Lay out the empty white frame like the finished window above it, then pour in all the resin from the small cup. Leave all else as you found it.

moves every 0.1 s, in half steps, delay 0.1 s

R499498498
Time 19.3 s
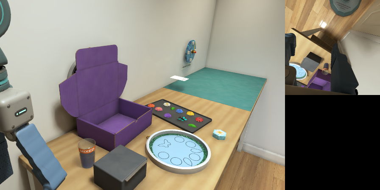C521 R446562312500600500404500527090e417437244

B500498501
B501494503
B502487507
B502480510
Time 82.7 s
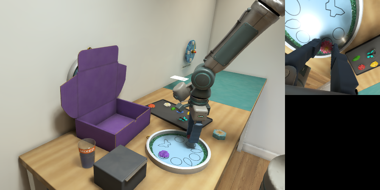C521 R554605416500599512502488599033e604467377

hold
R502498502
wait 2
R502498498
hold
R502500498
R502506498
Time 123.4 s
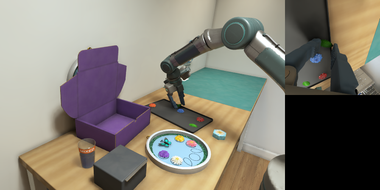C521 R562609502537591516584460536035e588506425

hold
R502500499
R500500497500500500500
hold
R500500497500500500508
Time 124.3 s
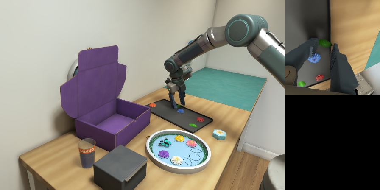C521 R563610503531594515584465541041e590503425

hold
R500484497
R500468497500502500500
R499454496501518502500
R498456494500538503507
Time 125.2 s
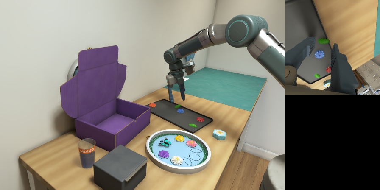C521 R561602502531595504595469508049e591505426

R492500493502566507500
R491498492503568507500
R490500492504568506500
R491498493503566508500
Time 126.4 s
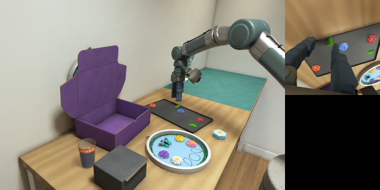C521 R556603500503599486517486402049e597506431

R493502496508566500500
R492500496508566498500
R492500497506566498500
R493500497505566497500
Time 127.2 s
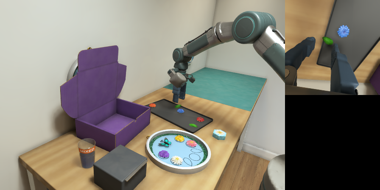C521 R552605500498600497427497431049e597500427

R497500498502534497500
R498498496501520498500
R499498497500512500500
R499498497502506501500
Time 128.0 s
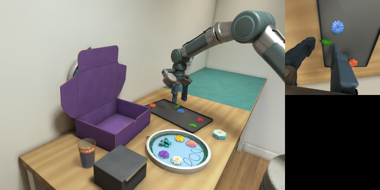C521 R551605500500600500410500456049e596500426

hold
hold
R501510494501506498500
R501522494501510498500
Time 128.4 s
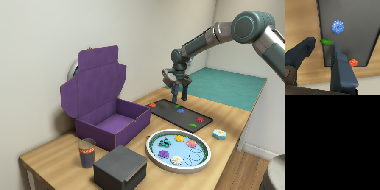C521 R551606500501600500410500457049e596500426

R501530494503508499500
R502528496503506499500
R502522494
R501514496
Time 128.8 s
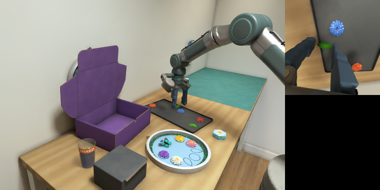C521 R551612499502600501407502462049e595502427

R501506498
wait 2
R501498498
R503496499
R510496502
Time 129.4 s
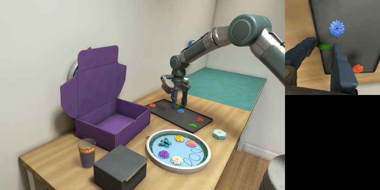C521 R551613499502600501407502462049e594503427

R519496505
R516498504
hold
hold
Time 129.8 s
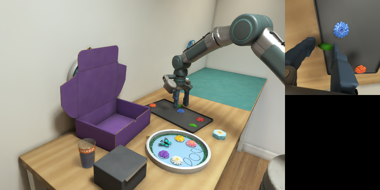C521 R554613500502600501407502462049e596503428

R501498498500500500488
hold
hold
hold
hold
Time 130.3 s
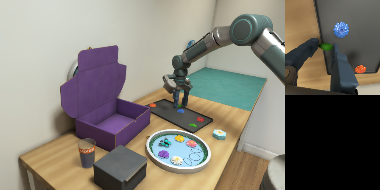C521 R554613500502600501408502462041e596503428

R500498496501500498496
hold
R500498496500500500500
hold
R501498498
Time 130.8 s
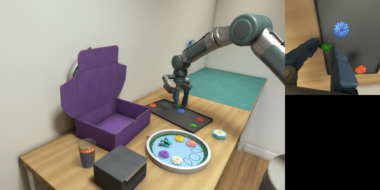C521 R554613500502600501407502462041e596503428

R501488498
R501472498
R501446481502502501500
R499428457500504500500
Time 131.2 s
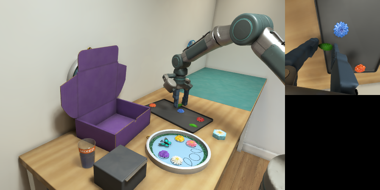C521 R554611500502600501407502462041e596502427

R496436424501508498500
R496462394499514497500
R497482377499516497500
R498486372500516500500
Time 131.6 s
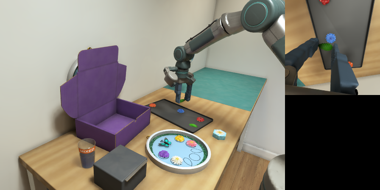C521 R554600486503600501405503468041e598489416

R498490371500514500500
R497494370498514500500
R497498371498516500500
R498502372498516498500
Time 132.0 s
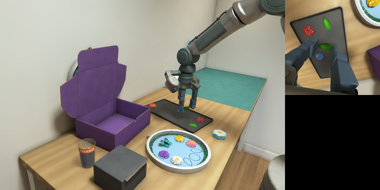C521 R553598459503600502402503479041e601477400

R497506372498516498500
R497510373498516500500
R496514373498514500500
R496518376498514500500
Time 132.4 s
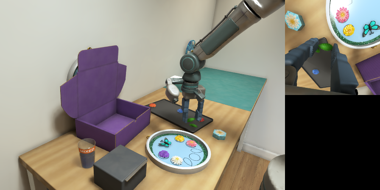C521 R553600432504600502401505491041e603470386

R497518388498514500500
R498516402496512500500
R499512428496508500500
R499506456498506500500
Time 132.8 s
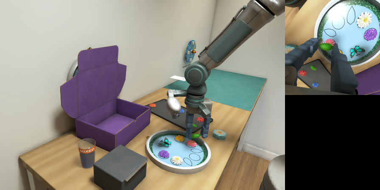C521 R552604408505600501400505500041e603467376

R500502478
R501500490
R502500496
hold
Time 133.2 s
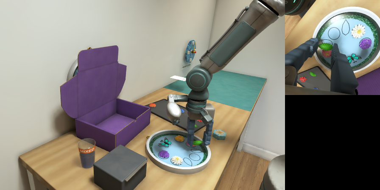C521 R552605402505600500400505503041e602467374

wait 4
R502498502
hold
hold
hold
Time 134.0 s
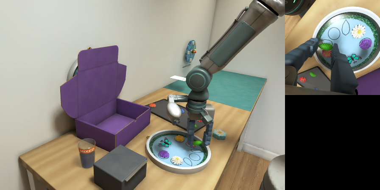C521 R552605402505600500400505503041e602467374

R502508500
R500518500500502500500
R498522500
R498520498
R502518498
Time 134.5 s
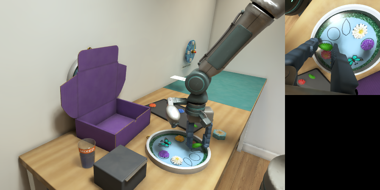C521 R552609402505600500400505504041e599469376

R502514500
R502508500
hold
hold
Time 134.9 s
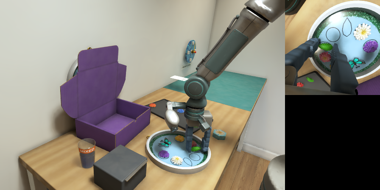C521 R551612402505600500400505504041e597470377

hold
R502498500500500500510
R502498500500500500504
hold
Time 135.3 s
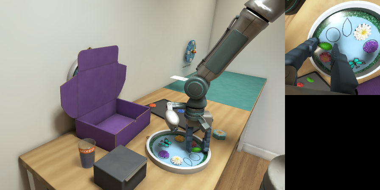C521 R551612402505600500400505504049e597470377

hold
hold
hold
hold
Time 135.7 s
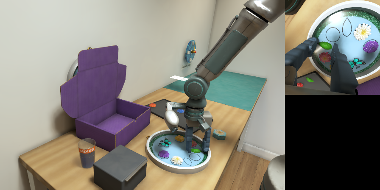C521 R551612402506600500400506504045e597470377

hold
hold
R500480500
R500462504500498502500
R509446529500482504500
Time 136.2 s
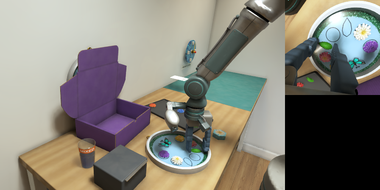C521 R551611402505600500400505504045e598470377

R518446561499464506485
R528464591498448510500
R534488608497436512500
R534506617496432511500
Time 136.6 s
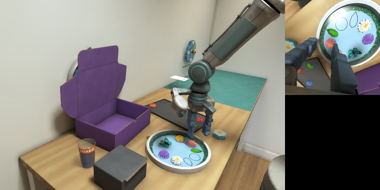C521 R554601414500600500402500480042e607466378

R534516615497432509500
R534520604495438509500
R528520588497446508500
R520516561499462504500
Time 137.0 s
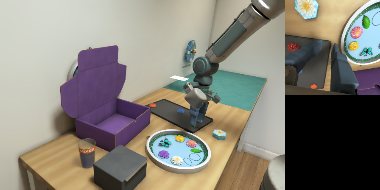C521 R561604437493600494423491437030e608470392

R512512536500476503500
R507506514500488500500
R504500507
R501498502
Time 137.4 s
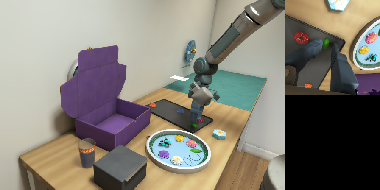C521 R564607447492599490438487423030e607474399

R500498500500500500500
hold
R501498497
hold
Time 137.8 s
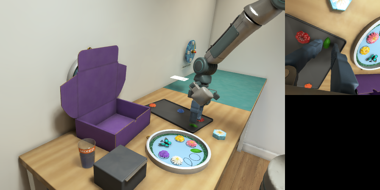C521 R564607448492599490438487423030e607474400

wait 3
R501498497
R500498496
hold
hold
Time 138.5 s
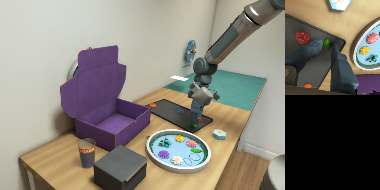C521 R564607447493599490438487423030e607474400

hold
R500508500501498502500
R502518499501496502500
R502524499500496500500
R501524497
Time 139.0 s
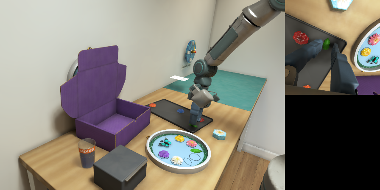C521 R564610447492599490439487421030e607475401

R499520498
R501512497
hold
hold
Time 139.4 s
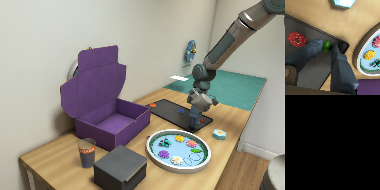C521 R564613447492599490440487421030e605477403

hold
R503496501497500504489
R504494503492500507500
R505496504487500509500
R504498503486498512500
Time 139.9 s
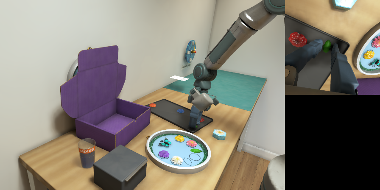C521 R564613448490599488440484421029e606477404

R504498500491492509500
R504498499497482503500
R503498497500468500500
R503498495500454500500
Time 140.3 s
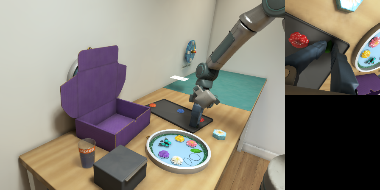C521 R565613448486597480447475419019e607479408

R505498495500448500500
R505498495502446500500
R506498496502446498500
R504498496500446498500
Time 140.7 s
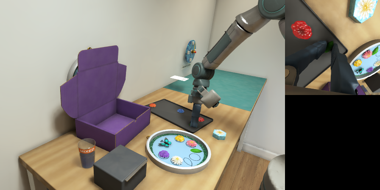C521 R566613448494597476479476405019e605480409

R504498499500446500500
R507500498500446500500
R507500498500446500500
R505500498500446500500
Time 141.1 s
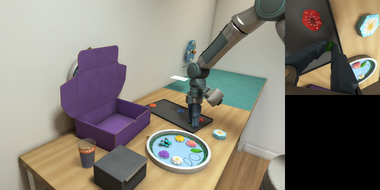C521 R567613448504597476518476405019e602482409

R504500500500450500500
R504500498501456498500
R504500498501468499500
R503500497500478500500
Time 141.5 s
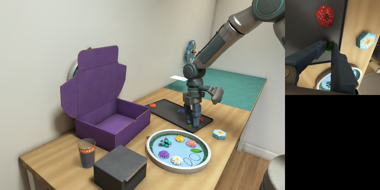C521 R568613448512597479551476417018e600482408

hold
hold
hold
R500488497
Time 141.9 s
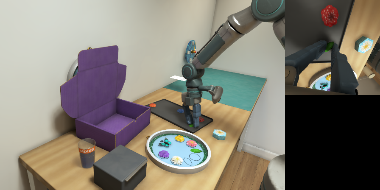C521 R568613448514597480559476423018e599482408

R500478497500500500529
R500472500
R502476499
R502482499
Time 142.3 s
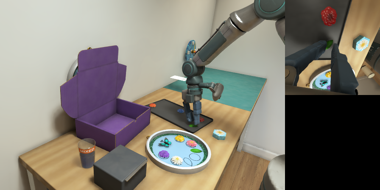C521 R568609448514597480559476423023e600481406

R500488497
hold
hold
hold
R502484499500498500500
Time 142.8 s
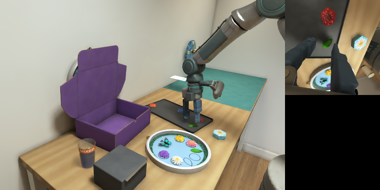C521 R568607448514597480559476423047e601480405

R503470500501492502500
R507476503505472504500
R510492508507450507500
R510502512508436509500
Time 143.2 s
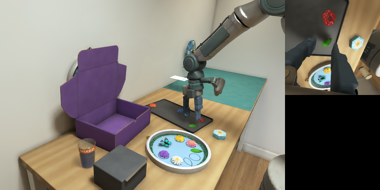C521 R569603449515597483566478428047e603478403

R509506513508432512500
R510506513507432512500
R510506512505434511500
R508508511504440511500
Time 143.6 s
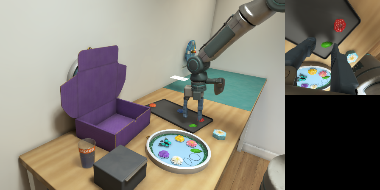C521 R571605452512599495594487467047e605475400

R507506509503448510500
R506504506502464508500
R504500502502478504500
R502500500502488502500
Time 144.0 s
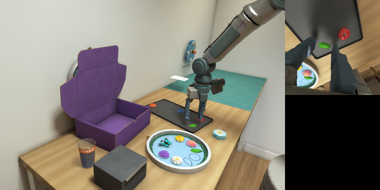C521 R572607454506600500600494504047e607474400

R500498500500494502500
hold
R500498498500500500500
hold
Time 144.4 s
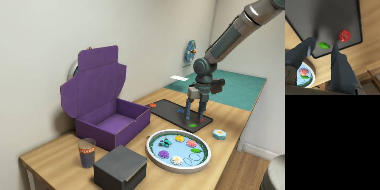C521 R572607455505600500599495510047e607474400

hold
hold
R502508498
R500518498
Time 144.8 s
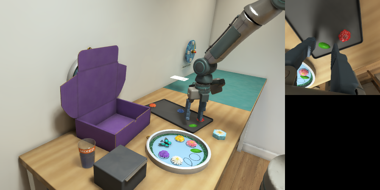C521 R572607455505600500599495510047e607474400

R500524498
R500524498
R501520496
R500512498
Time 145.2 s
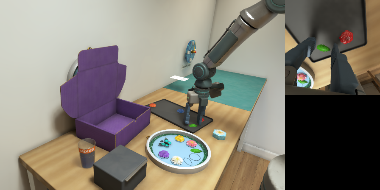C521 R572613454505600500599495510047e605476403

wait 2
R500498498
R500496498
R492496497
R486496498
